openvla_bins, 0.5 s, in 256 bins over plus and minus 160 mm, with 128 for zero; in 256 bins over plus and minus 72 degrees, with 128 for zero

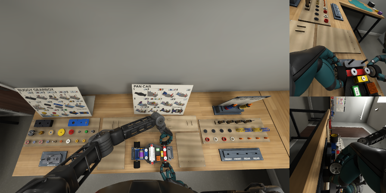R 145 478 713, -20 -64 74, -94 -10 -33, 37, tips 18 20 124, 23 71 125, 6 71 125, -10 43 56. L 146 339 767, -20 92 34, -94 -8 -33, 37, tips 10 -20 124, 24 -71 125, 5 -72 125, -10 -43 56. Base. Head 0 69. Camera 886, 0 -36 -93

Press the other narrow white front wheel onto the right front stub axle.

128 134 126 128 128 128 59 126 117 134 129 134 130 128 133 131 128 128 128 129 123 130 128 128 128 59 125 139 135 129 122 130 128 123 131 128 128 128 128 128 128 128 128
